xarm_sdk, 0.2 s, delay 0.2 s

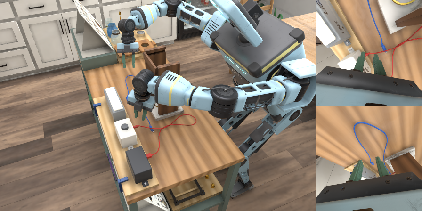R 588 -356 115, 15 38 -91, -93 38 1, 38. L 654 11 89, 10 -10 -99, -74 66 -15, 25. Base. Camera 880 822 906, -27 -69 -67, -93 38 -2
right.set_servo_cartesian([588.1, -356.2, 115.3, 179.6, 23.9, -112.2])
right.set_gripper_position(293)
left.set_servo_cartesian([654.2, 11.0, 89.0, -171.6, -0.6, -131.7])
left.set_gripper_position(190)
base.move(0.0, 0.0, 0.0)

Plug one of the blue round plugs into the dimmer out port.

right.set_servo_cartesian([588.2, -356.6, 115.1, 179.6, 23.9, -112.3])
left.set_servo_cartesian([624.4, 15.2, 78.9, -176.4, -0.8, -114.0])
base.move(0.2, -0.1, 0.0)
